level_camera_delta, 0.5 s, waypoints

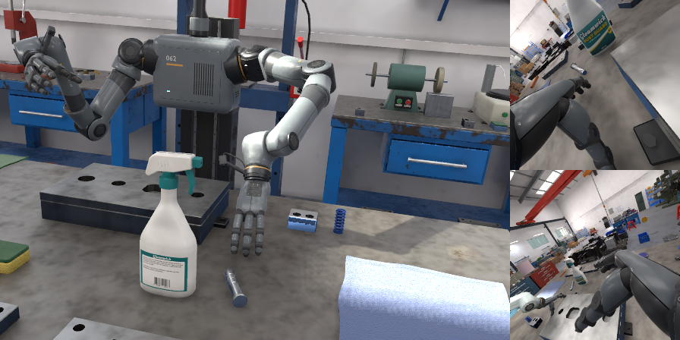R -485 202 1220, 88 40 -26, -23 -13 -96, 96, tips 17 -13 122, 29 106 124, 6 107 125, -18 107 121. L 9 501 972, 0 100 -1, 7 1 100, 96, tips 17 36 107, 32 -128 108, 6 -130 109, -20 -129 105. Camera 507, 2 32 95, 100 -7 0

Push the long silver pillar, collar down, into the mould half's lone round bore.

R500500500 L493476462500493500500t500501499i500499499m500500500r500500500
